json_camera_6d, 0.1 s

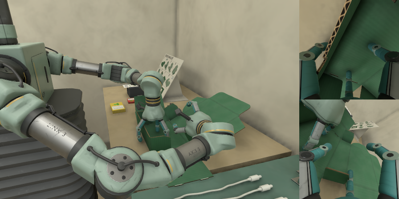R 151 77 739, -14 -10 98, 89 -46 8, 100, tips 0 -56 146, 49 28 146, -50 34 146. L 21 158 809, 4 94 34, 25 -34 91, 107, tips 0 61 147, 53 -30 147, -54 -32 146. Base. Camera 441, -3 -94 -34
{"right": {"position": [0.151, 0.077, 0.739], "rotation": [-0.440, -0.885, -0.153, 0.886, -0.455, 0.084], "gripper": 0.100, "thumb": [0.000, -0.056, 0.146], "index": [0.049, 0.028, 0.146], "middle": [-0.050, 0.034, 0.146]}, "left": {"position": [0.021, 0.158, 0.809], "rotation": [-0.967, -0.044, 0.249, 0.249, -0.339, 0.907], "gripper": 0.107, "thumb": [0.000, 0.061, 0.147], "index": [0.053, -0.030, 0.147], "middle": [-0.054, -0.032, 0.146]}, "base": [0.000, 0.000, 0.000]}

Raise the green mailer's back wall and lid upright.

{"right": {"position": [0.125, 0.074, 0.730], "rotation": [-0.451, -0.874, -0.183, 0.878, -0.471, 0.085], "gripper": 0.083, "thumb": [0.000, -0.057, 0.146], "index": [0.049, 0.029, 0.146], "middle": [-0.046, 0.024, 0.147]}, "left": {"position": [0.021, 0.164, 0.813], "rotation": [-0.968, -0.062, 0.244, 0.251, -0.338, 0.907], "gripper": 0.107, "thumb": [0.000, 0.061, 0.147], "index": [0.052, -0.029, 0.147], "middle": [-0.055, -0.033, 0.147]}, "base": [0.000, 0.000, 0.000]}
